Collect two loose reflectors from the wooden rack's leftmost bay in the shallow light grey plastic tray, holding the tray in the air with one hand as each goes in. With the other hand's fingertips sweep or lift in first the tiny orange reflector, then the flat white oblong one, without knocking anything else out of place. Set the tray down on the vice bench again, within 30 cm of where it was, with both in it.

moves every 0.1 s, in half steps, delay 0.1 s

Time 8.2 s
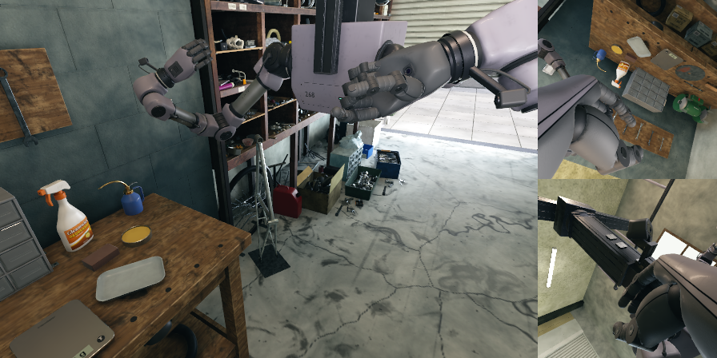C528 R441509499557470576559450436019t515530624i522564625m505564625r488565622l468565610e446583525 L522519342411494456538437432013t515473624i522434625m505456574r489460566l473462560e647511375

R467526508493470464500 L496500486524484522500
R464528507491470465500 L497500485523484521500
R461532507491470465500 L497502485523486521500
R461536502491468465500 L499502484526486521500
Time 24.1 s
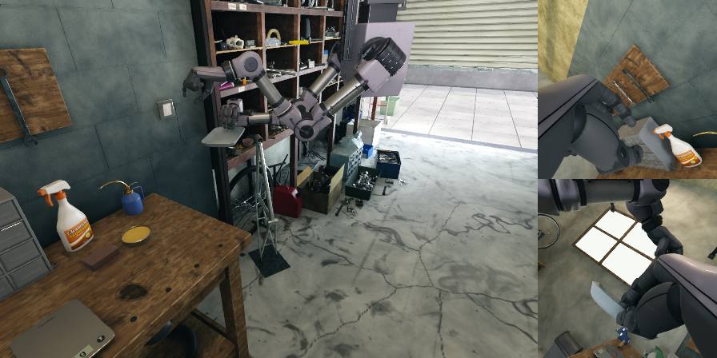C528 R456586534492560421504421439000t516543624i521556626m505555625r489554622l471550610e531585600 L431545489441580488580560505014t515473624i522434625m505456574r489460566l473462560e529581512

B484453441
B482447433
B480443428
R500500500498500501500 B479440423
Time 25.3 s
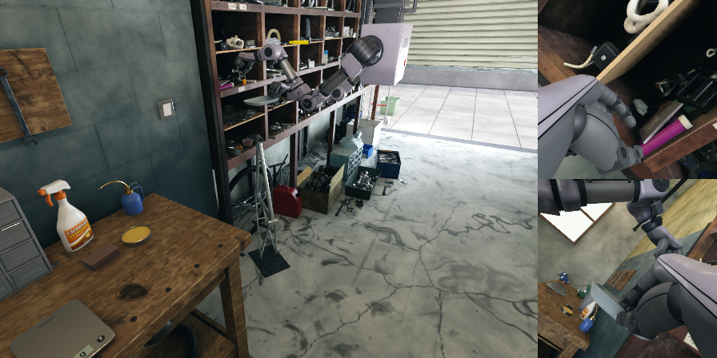C528 R504586683448560439469421448000t516543624i521555626m505555625r489553622l471550610e603585693 L458545660445580523569559458014t515473624i522434625m505456574r489460566l473462560e551581622

B492475468
B495484479
B498493491
hold
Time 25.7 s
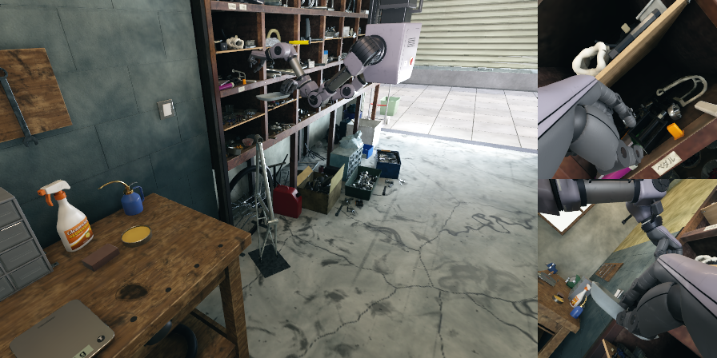C528 R521586703442560445464421451000t516543624i521555626m505555625r489553622l471550610e620585703 L472545685447580529564559452014t515473624i522434625m505456574r489460566l473462560e561581638

hold
hold
hold
hold
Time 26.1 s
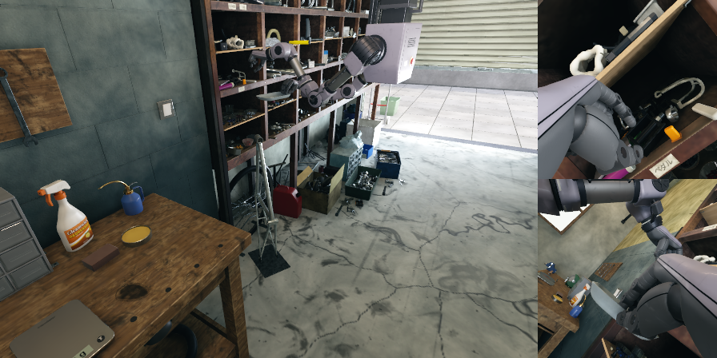C528 R520586703442560445464420451000t516543624i521555626m505555625r489553622l471550610e620585703 L472545685448580529564560451014t515473624i522434625m505456574r489460566l473462560e561581638

hold
L490500525502502499500
L480500549502504499500
L474498563500504500500
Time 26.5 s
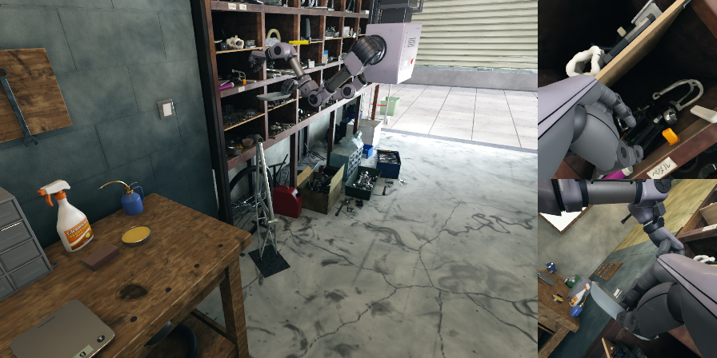C528 R521586703442560445464421451000t516543624i521555626m505555625r489554622l471550610e620585704 L471545689448580530564559451014t515473624i522434625m505456574r489460566l473462560e561580639

L477498559501504502500
L487500538
hold
hold
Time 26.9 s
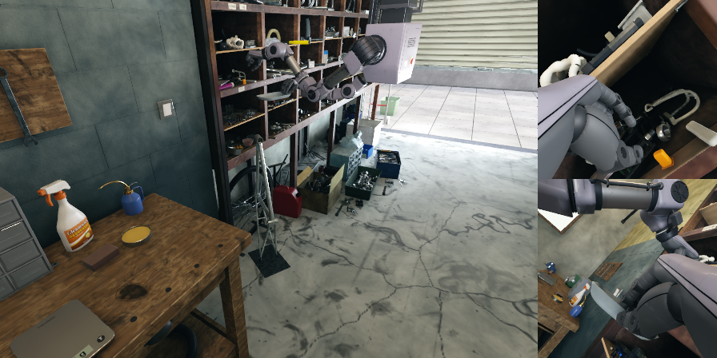C528 R521586704442560445464421451000t516543624i521555626m505555625r489553622l471550610e620585704 L467545699449580531563560450014t515473624i522434625m505456574r489460566l473462560e560575643

hold
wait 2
L499500498
hold
L499500498
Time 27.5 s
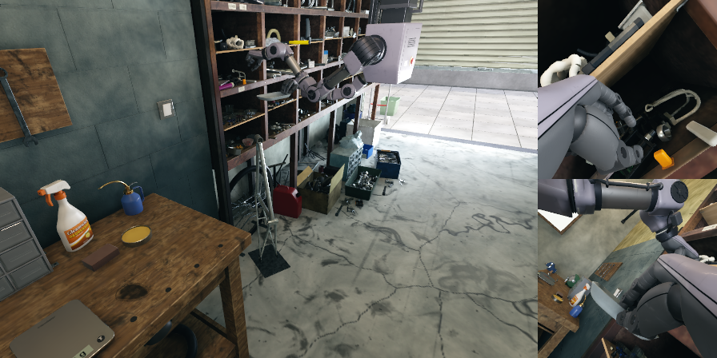C528 R521586703442560445464421451000t516543624i521555626m505555625r489553622l471550610e620585704 L467545698448580532562560450014t515473624i522434625m505456574r489460566l473462560e560575643

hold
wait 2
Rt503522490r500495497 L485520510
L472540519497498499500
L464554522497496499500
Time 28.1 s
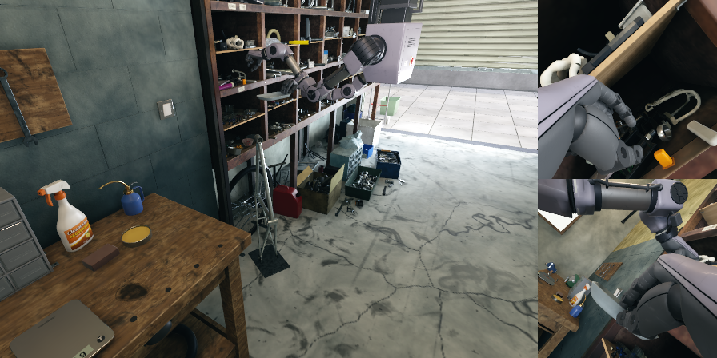C528 R521586703442560445464421451000t516543624i521555626m505555625r489553622l471550610e620585704 L466547699449580531562560450014t515473624i522434625m505456574r489460566l473462560e559575643

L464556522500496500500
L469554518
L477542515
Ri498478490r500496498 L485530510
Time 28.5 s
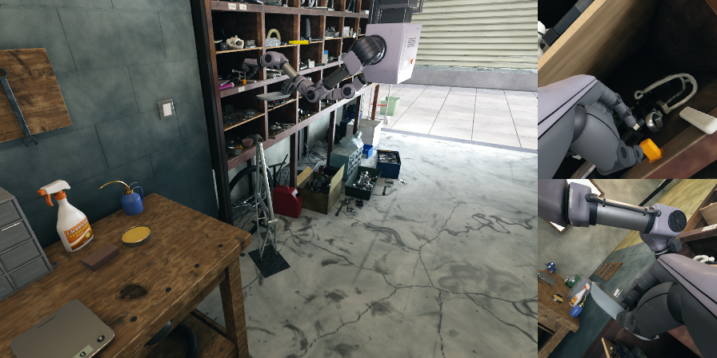C528 R521586703442560445464421451000t516543624i521555626m505554625r489553621l471550610e620585704 L459558703448580530564559451014t515473624i522434625m505456574r489460566l473462560e558575642

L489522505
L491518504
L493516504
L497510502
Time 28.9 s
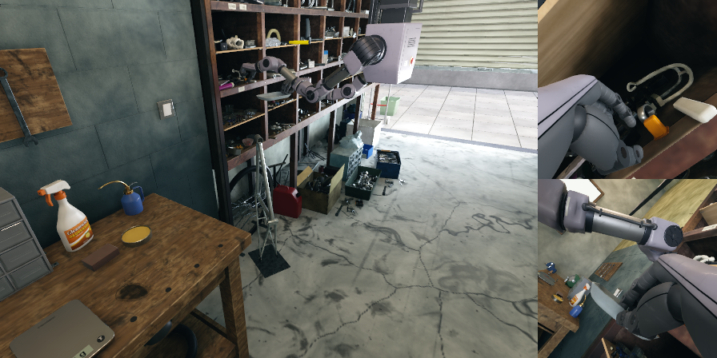C528 R521586703442560445464421451000t516543624i521555626m505554625r489554621l471550610e620585704 L456563705448580530564559451014t515473624i522434625m505456574r489460566l473462560e557575641

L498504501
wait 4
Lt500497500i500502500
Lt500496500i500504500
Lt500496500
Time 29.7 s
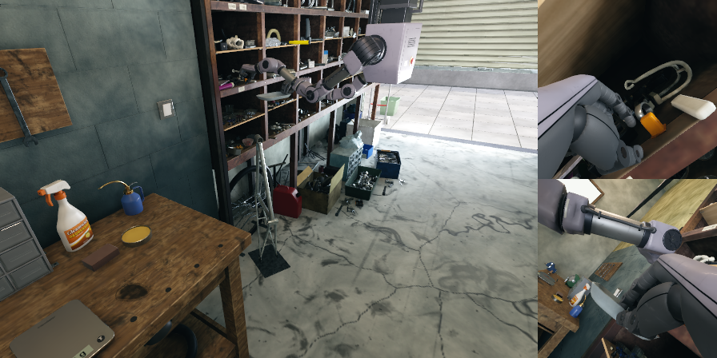C528 R521586703442560445464421451000t516543624i521555626m505554625r489554621l471550610e620585704 L455565705448580530564559451013t515473624i522434625m505456574r489460566l473462560e557575641

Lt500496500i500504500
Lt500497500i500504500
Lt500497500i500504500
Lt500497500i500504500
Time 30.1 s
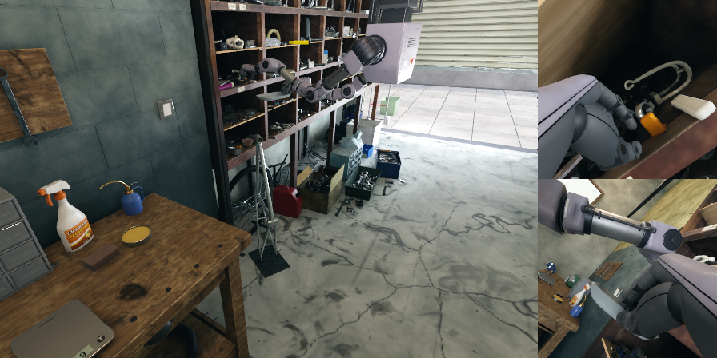C528 R521586703442560445464421451000t516543624i521555626m505554625r489554621l471550610e620585704 L455565705448580530564559451005t515468624i522439625m505456574r489460566l473462560e557575641

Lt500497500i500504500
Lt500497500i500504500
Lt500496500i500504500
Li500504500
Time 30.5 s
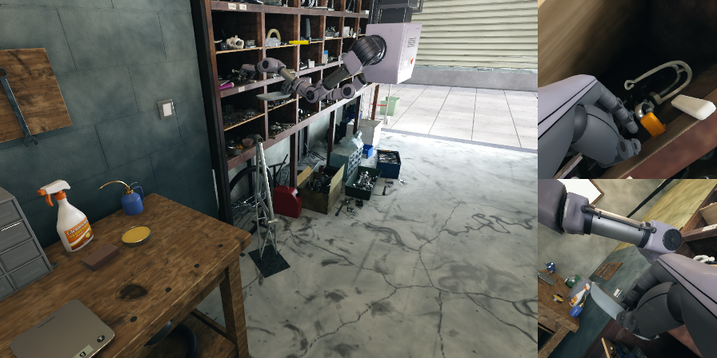C528 R521586703442560445464421451000t516543624i521555626m505554625r489554621l471550610e620585704 L455565705448580530564559451000t515465624i521444625m505456574r489460566l473462560e557575641

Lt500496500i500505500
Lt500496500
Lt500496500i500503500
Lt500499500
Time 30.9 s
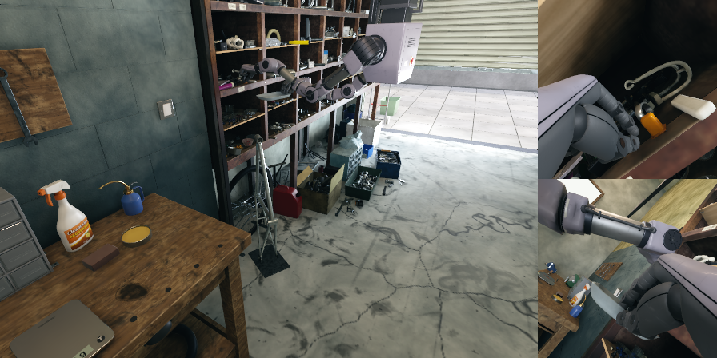C528 R521586703442560445464421451000t516543624i521555626m505554625r489554621l471550610e620585704 L455565705448580530564559451000t515461624i521448626m505456574r489460566l473462560e557575641

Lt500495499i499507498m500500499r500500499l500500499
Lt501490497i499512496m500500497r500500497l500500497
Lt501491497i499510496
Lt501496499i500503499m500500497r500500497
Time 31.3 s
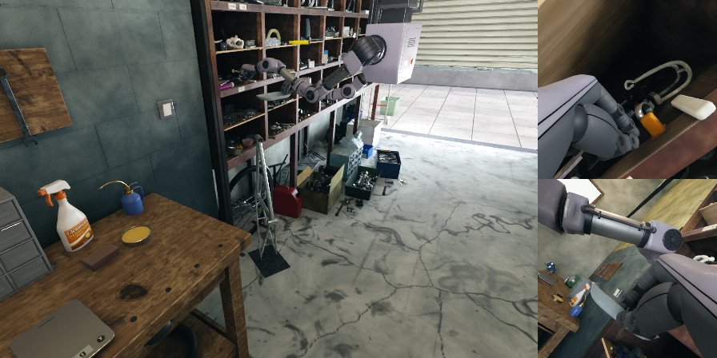C528 R521586703442560445464421451000t516543624i521555626m505554625r489554621l471550610e620585704 L455565705448580530564559451000t514459625i521450625m505456573r489460565l473462558e557575641

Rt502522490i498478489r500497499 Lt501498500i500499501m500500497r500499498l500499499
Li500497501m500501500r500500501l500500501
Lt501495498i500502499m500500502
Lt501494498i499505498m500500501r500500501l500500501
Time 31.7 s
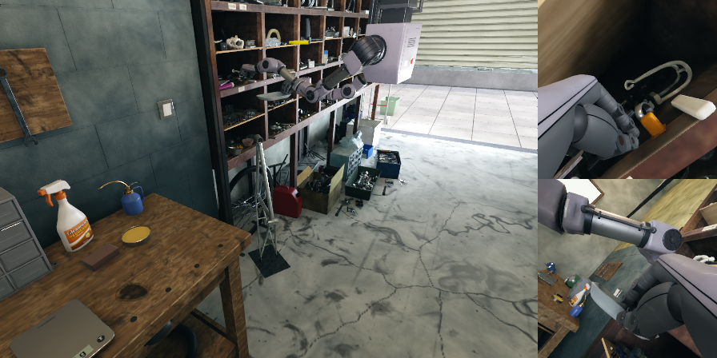C528 R521586703442560445464421451000t516543624i521555626m505555625r489554622l471550610e620585704 L455565705448580530564559451000t514460625i521449626m505456570r489459562l473462557e557575641

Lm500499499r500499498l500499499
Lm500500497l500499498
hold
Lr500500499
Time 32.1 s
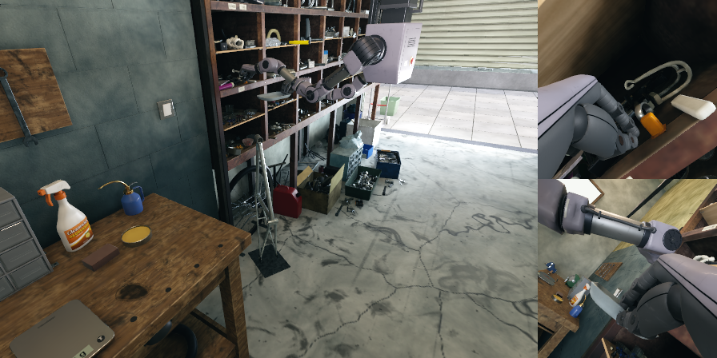C528 R521586703442560445464421451000t516543624i521555626m505555625r489554622l471550610e620585704 L455565705448580530564559451000t514458624i521449626m505456569r489459562l473461556e557575641

L502494499t501496499i500504499l500500499
L511474495t501501499i500498500m500500501r500500501l500500501
L520456494503498498500t501511500i501489501m500500504r500501503l500501503
L519460504509494489500t501516500i502483501m500500505r500501505l500501504
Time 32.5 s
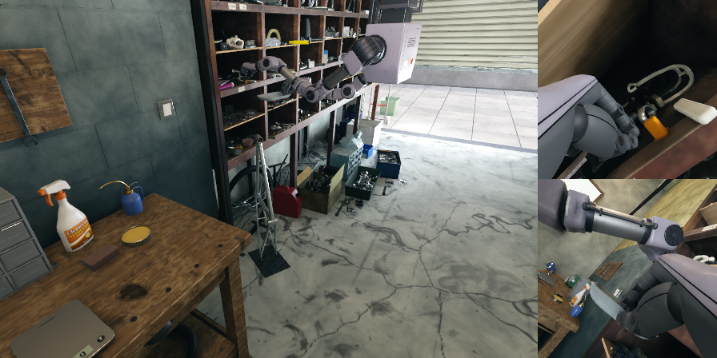C528 R521586703442560445464421451000t516543624i521555626m505555625r489554622l471550610e620585704 L457561705448580530564560451000t514459624i521449626m505457569r489459562l473461556e557575641

L513476516516490480500i502482500m500500504
L507490522519490478500i501491499
L503502522516492480500i500498499
Rt502521490i498478489r500495498 L496516519511494488500t501500500i500502499
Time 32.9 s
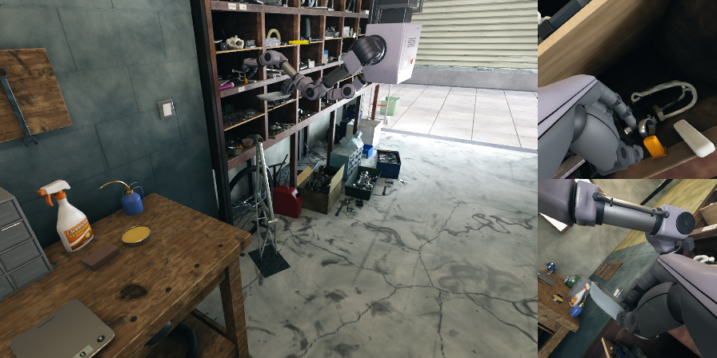C528 R521586703442560445464421451000t516543624i521555626m505555625r489554622l471550610e620585704 L460557708457583536574555462015t515474624i522432626m505457574r489460566l473462559e558572644

L492528517507496493500t500499500
L492528513
L493524507
L493520504
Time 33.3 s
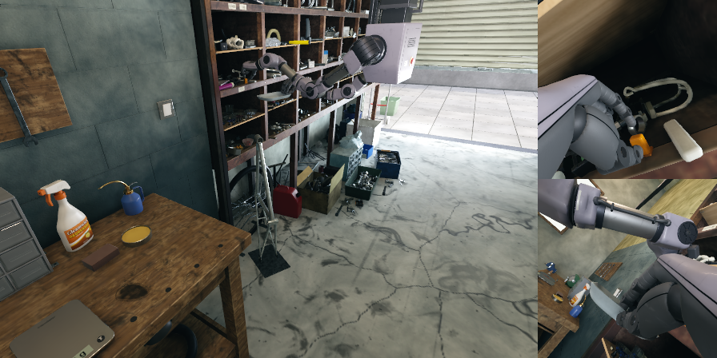C528 R521586703442560445464421451000t515542624i521555626m505554625r489554622l471550610e620585704 L459562711460583539578553466013t515473624i522433625m505457574r489460566l473462559e557571645

L496518505
L498510504t500501500
hold
hold
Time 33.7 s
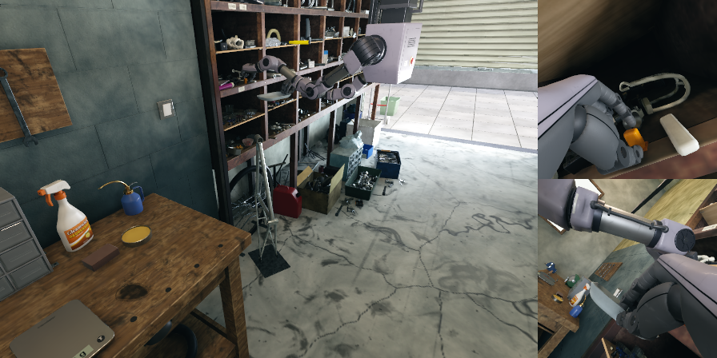C528 R521586703442560445464421451000t515542624i521555626m505554625r489554622l471550610e620585704 L458565712460583539577553466014t515474624i522434625m505457574r489460566l473462559e557571645

Lt500498500i500501500
Lt500495500i499504500
hold
Lt500496500i499504500
Lt500496500i499504500
Lt500496500i499504500
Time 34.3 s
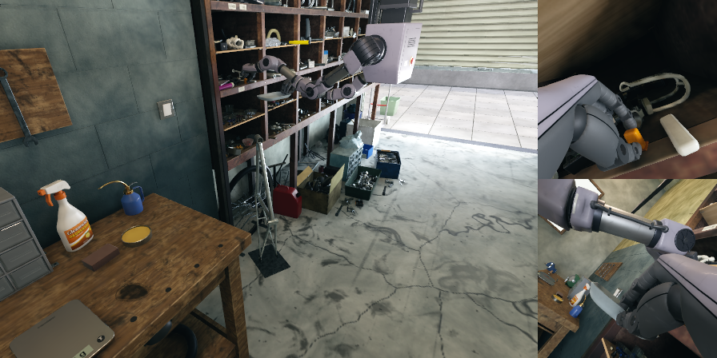C528 R521586703442560445464421451000t515542624i521555626m505554625r489554622l471550610e620585704 L458565712460583539577553466007t515469624i522438625m505457574r489460566l473462559e557571645

Lt500496500i499504500
Lt500496500i499505500
Lt500499500i500501500
Lt501495498i500505498m500500499r500500499l500500499
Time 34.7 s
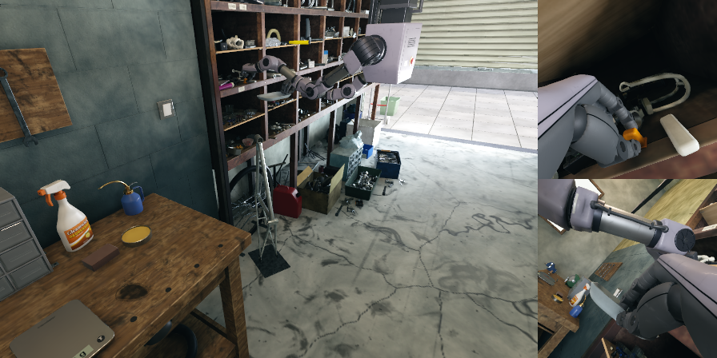C528 R521586703442560445464421451000t515542624i521555626m505554625r489554622l471550610e620585704 L458565712460583539577553466002t515466625i521441626m505457574r489460566l473462559e557571645

Lt501491497i499509496m500500497r500500497l500500497
Lt501489496i499511495
Li499509497m500500497r500500497
Lt502489497i499509497m500500497r500500497l500500498
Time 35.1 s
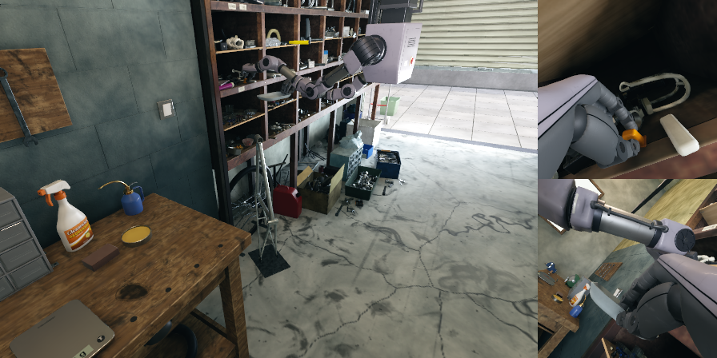C528 R521586703442560445464421451000t515542624i521555626m505554625r489554622l471550610e620585704 L458565712460583539577553466000t514465624i521444625m505457571r489460563l473462557e557571645

Lt503489497m500500497l500500498
Lm500500497r500500497l500500498
Lm500500497r500499497l500499498
L500498500
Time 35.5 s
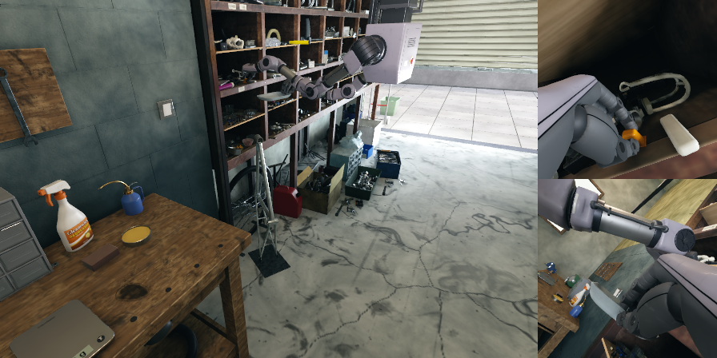C528 R521586703442560445464421451000t515542624i521555626m505554625r489554622l471550610e620585704 L458565712460583539577553466000t514464624i521443625m505457568r489460560l473462554e557571645

L502486496t503490497m500500497r500499497l500499498
L507474493
L514464486501502497500
L525464476501504497500m500499498r500499499l500499498
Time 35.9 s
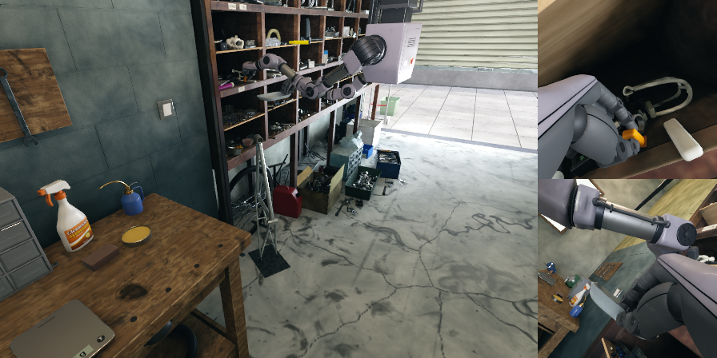C528 R521586703442560445464421451000t515542624i521555626m505554625r489554622l471550610e620585704 L459561711460583539577553466000t514465624i521443625m505457564r488459557l473461552e557571645

L542470458502514496500
L560484441506524494500
L567498427507530496500
L564512419508534497500
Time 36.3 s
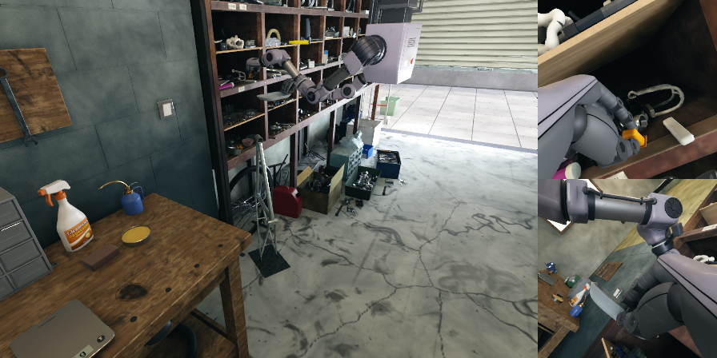C528 R521586703442560445464420451000t515542624i521555626m505554625r489554622l471550610e620585704 L469556702467583545575552459000t514465624i521443625m505456563r488458556l472460551e559576641

L561530414507536500500
L557546416504536502500
L559558430498534504500
L558564442493530504500
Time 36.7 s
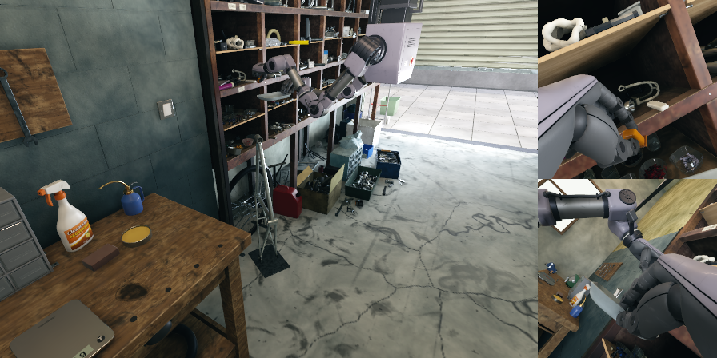C528 R521586703442560445464421451000t515542624i521555626m505554625r489554622l471550610e620585704 L482563685478581555562555444000t514465624i521443625m505456563r488458556l472460551e559590619

L548566461492524503500
L534564475494518502500
Rt503521491m500496498 L518554488
L505540497
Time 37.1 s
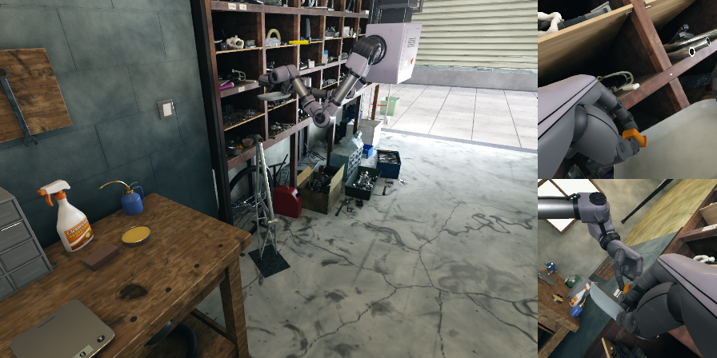C528 R521586703442560445464421451000t515542624i521555626m505554625r489554622l471550610e620585704 L491576677484583553551553432000t514465624i521443625m505456563r488458556l472460551e563598600

L500534500
L499526498
L501516497
hold
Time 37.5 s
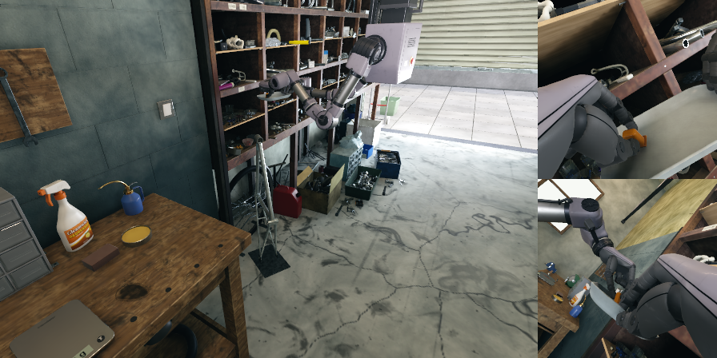C528 R521586703442560445464421451000t516542624i521555626m505554625r489554622l471550610e620585704 L492582677485583554551553432000t514465624i521443625m505456563r488458556l472460551e566600597

hold
Lt503490497r500499500
Lt502495499i500504499
Lt500501500i500499500r500501500
Lr500501500
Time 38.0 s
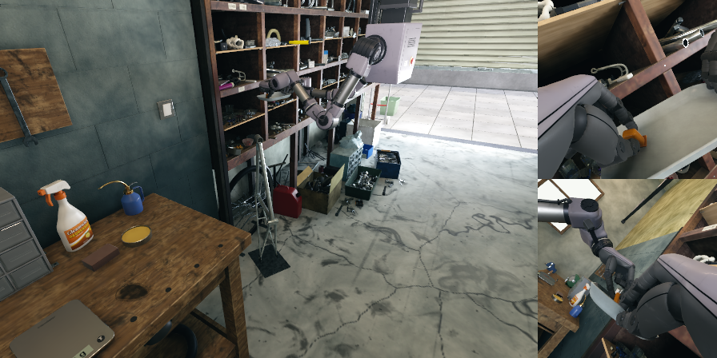C528 R521586703442560445464421451000t516542624i521555626m505554625r489554622l471550610e620585704 L492583677485583554551553432001t514465624i521443625m505456563r488457556l472460551e567600596

Lt500501500
Li500499500
Lt500501500i500498500
Lt500505500i500494500m500500501r500500501l500500501
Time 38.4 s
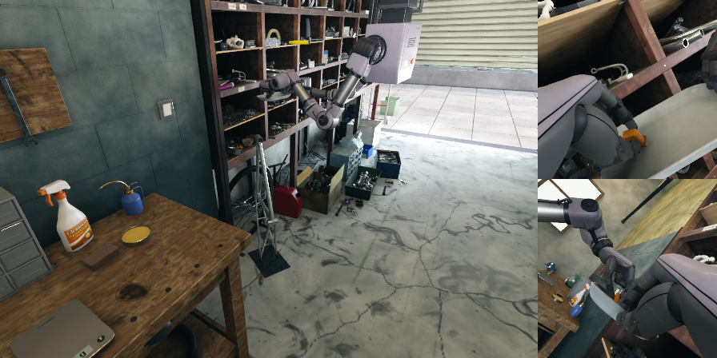C528 R521586703442560445464421451000t516542624i521555626m505554625r489554622l471550610e620585704 L492582677485583554551553432003t514467624i521441625m505456563r488458556l472460551e567600596

Lt501509500i501491500m500501506r500501505l500501504
Lt501511500i501489500m500502507
Lt501510500i501490500m500501507r500501505l500501505
Lm500500506r500501505l500501505
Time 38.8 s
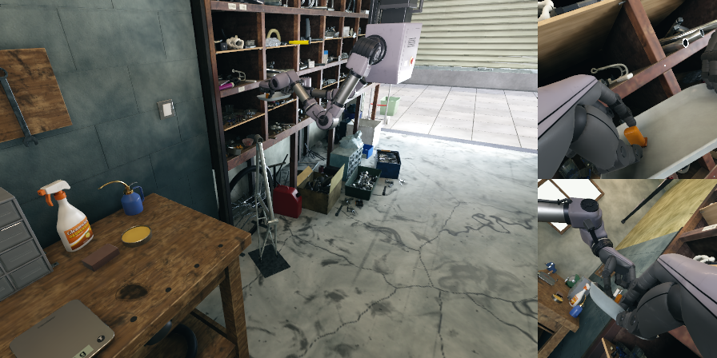C528 R521586703442560445464421451000t516542624i521555626m505554625r489554622l471550610e620585704 L492582677485583554551553432015t515474624i522433625m505457568r488459560l473461554e567600597

Lr500501505
Ll500501503
Lm500500501
hold
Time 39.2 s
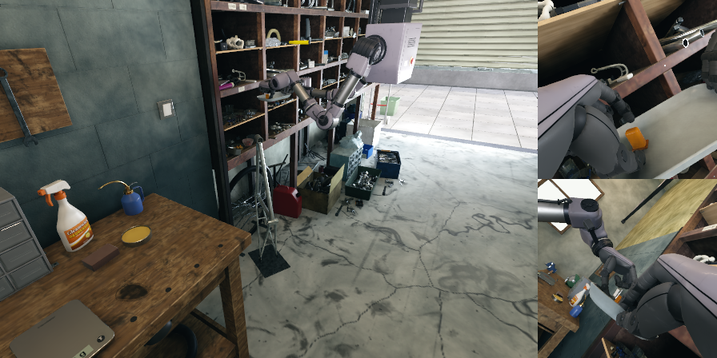C528 R521586703442560445464421451000t516542624i521555626m505554625r489554622l471550610e620585704 L492582677485583554551553432024t515480624i523426625m505457573r489460566l473463559e567600597

hold
L498488501
L498472501499502503500
L496452508498502504500
L491442516494504506500
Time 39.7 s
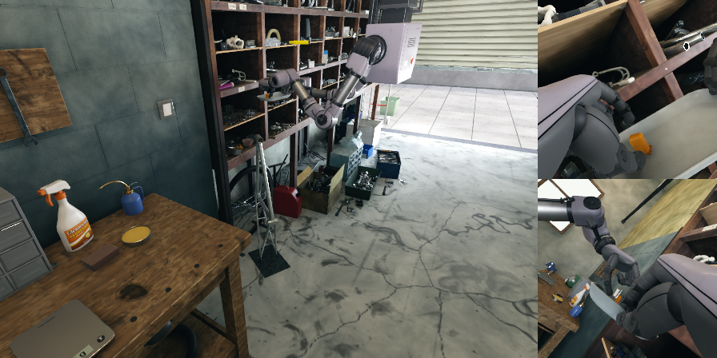C528 R521586703442560445464421451000t516542624i521555626m505554625r489554622l471550610e620585704 L491579677484583553550553432024t515480624i523426625m505457574r489460566l473463559e565599597

L484440534491508511500
L476448554486516519500
L474458565482520524500
L474466563482522527500
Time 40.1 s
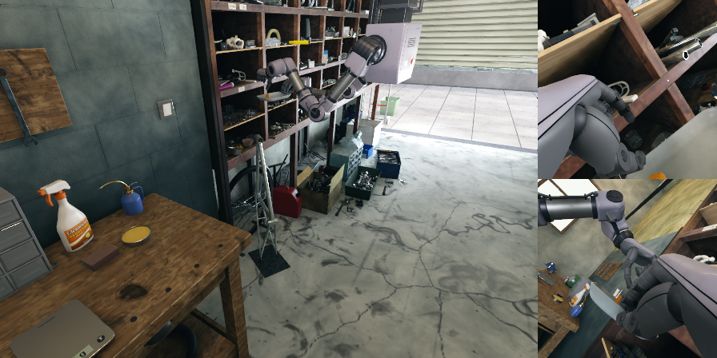C528 R521586703442560445464421451000t516542624i521555626m505554625r489554622l471550610e620585704 L487567685480585548539552424024t515480624i523426625m505457574r489460566l473463559e558593610

L474476555483524525500
L474482548484524527500
L474486544484522527500
L475488543484520527500
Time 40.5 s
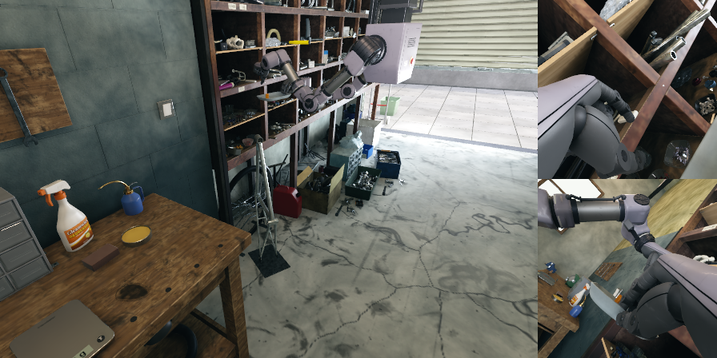C528 R520586703442560445464421451000t516542624i521554626m505554625r489554622l471550610e620585704 L482563696471586542515547413024t515480624i523426625m505457574r489460566l473463559e553584624

L479484540484518527500
L482480541484518530500
L489474541483518528500
L493470543483518528500
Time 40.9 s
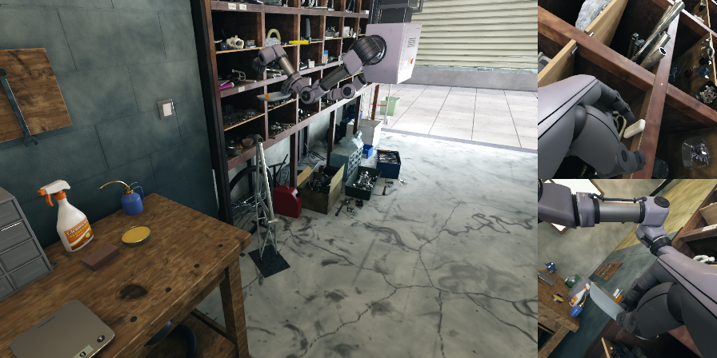C528 R521586703442560445464421451000t516542624i521554626m505554625r489554622l471550610e620585704 L477559705459584536494537407024t515480624i523426625m505457574r489460566l473463559e550575633

L498466544482518527500
L504464543480520528500
L507464539482518527500
L508468533486514522500
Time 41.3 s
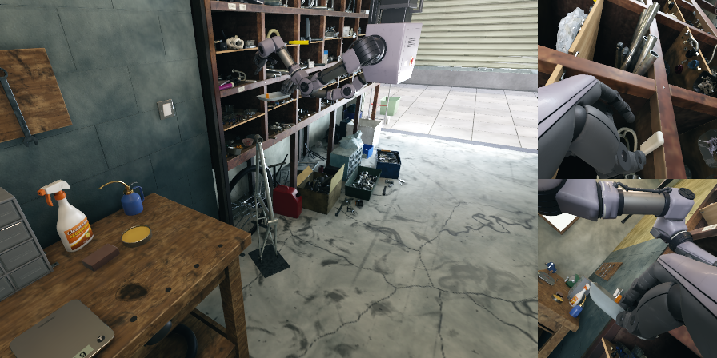C528 R521586703442560445464421451000t516542624i521554626m505554625r489554622l471550610e620585704 L476552714448579532475521406024t515480624i523426625m505457574r489460566l473463559e549565643

L507478522490510514500
L504490509
L501498502
hold
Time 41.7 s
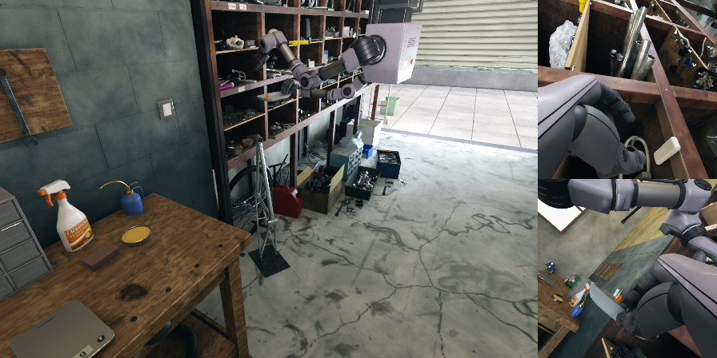C528 R521586703442560445464421451000t516542624i521554626m505554625r489554622l471550610e620585704 L477548718443576530468513406024t515480624i523426625m505457574r489460566l473463559e550559648

hold
L491514501499500498500
L476536504498502497500
L464550512
L457552522502498499500
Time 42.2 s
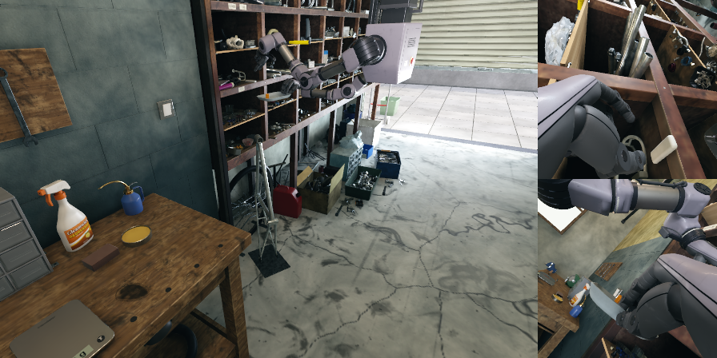C528 R521586703442560445464421451000t516542624i521554626m505554625r489554622l471550610e620585704 L475551718444577530467513406024t515480624i523426625m505457574r489460566l473463559e549559647

L462548525503496501500
L468542521
L481530515
L487524509501500502500
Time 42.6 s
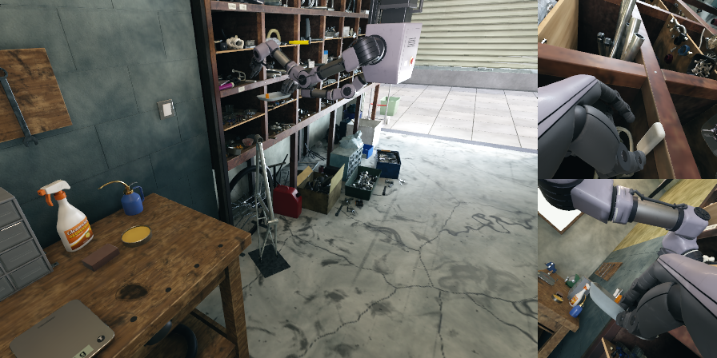C528 R521586703442560445464421451000t516542624i521554626m505554625r489554622l471550610e620585704 L468561722444577530469514406024t515480624i523426625m505457574r489460566l473463559e547556646

L490520507
L491518504
L492512503
hold
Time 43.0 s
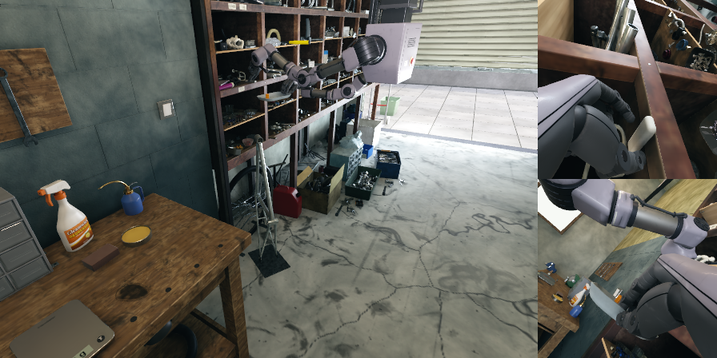C528 R521586703442560445464421451000t516542624i521554626m505554625r489554622l471550610e620585704 L465566724444577530469514406024t515480624i523426625m505457574r489460566l473463559e546555646

hold
Li500499500
Lt500496500i500503500
Lt500495500i500504500
hold
Lt500496500i500504500
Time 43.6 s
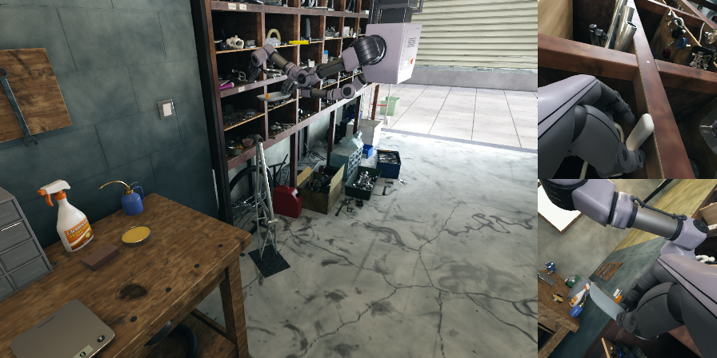C528 R521586703442560445464421451000t516542624i521554626m505554625r489554622l471550610e620585704 L465567724444577530469514406020t515478624i523428625m505457574r489460566l473463559e546555646

Rr500495497 Lt500496500i500504500
hold
Lt500496500i500504500
Lt500496500i500504500
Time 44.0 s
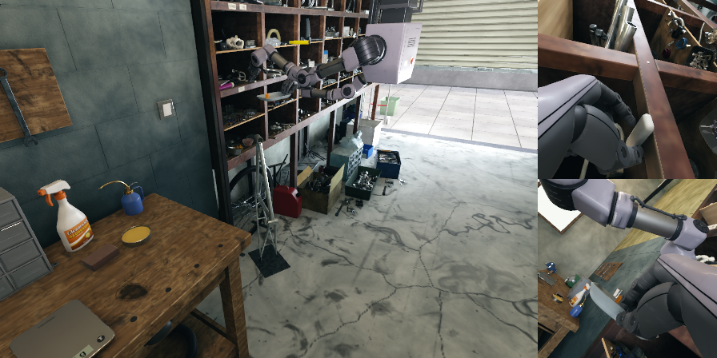C528 R521586703442560445464421451000t516542624i521555626m505554625r489553621l471550610e620585704 L465567724444577530469514406013t515473624i522433625m505457574r489460566l473463559e546555646

Li500504500
Lt500496500i500504500
Lt500499500i500501500
Lt500495498i499505498m500500499r500500499l500500499
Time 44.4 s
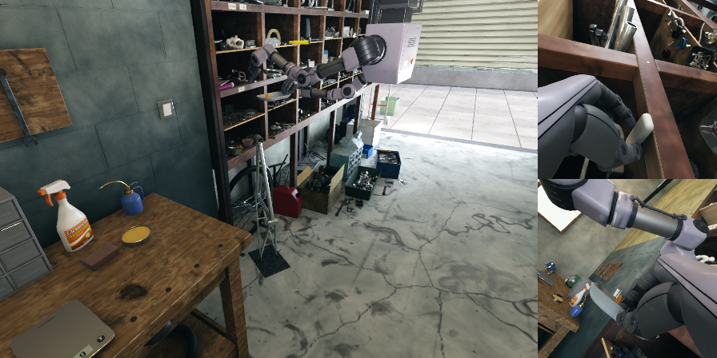C528 R521586703442560445464421451000t516542624i521555626m505554625r489553621l471550610e620585704 L465567724444577530469514406009t515470625i522436626m505457574r489460566l473463559e546555646

Lt501490497i499509497m500500497r500500497l500500497
Lt501489497i499510497
Li499510497m500500497r500500497
L500500500m500500497r500500497l500500498
